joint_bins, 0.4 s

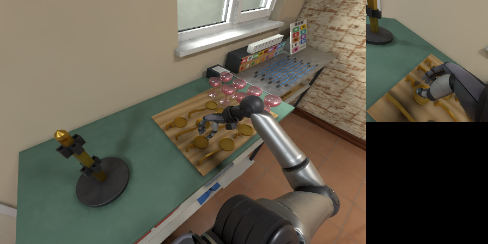R joints 144 124 59 123 -86 -81 7, 353 -336 130, -3 37 -93, 99 11 1, 23, tips 12 22 105, 17 57 106, 3 57 105, -10 58 102. Torso joints 681. Base. Head -37 46. Camera 114 -51 575, 56 -41 -72, -60 -80 0

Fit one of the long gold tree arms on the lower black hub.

118 157 132 123 126 125 94 73 128 128 128 128 128 128 128 128 128 128 128 128 128 128 128 128 128 128
